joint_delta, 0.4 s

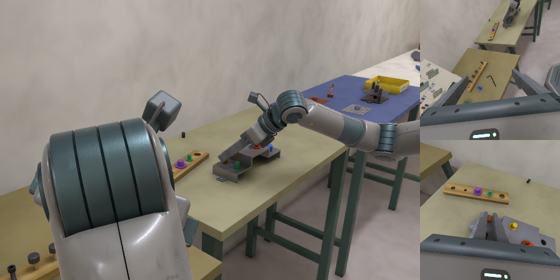R joints 54 31 -51 106 -147 80 41, 759 -138 54, 69 17 -70, 24 -97 0, 15. L joints -4 66 49 124 -77 88 -33, 460 464 261, 63 -47 -62, -75 -57 -33, 128. Torso joints 624. Base. Camera 103 716 544, 59 -71 -38, -76 -65 2

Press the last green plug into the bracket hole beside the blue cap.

R500501503502502499501515 L500499500500500500500500 B500500500
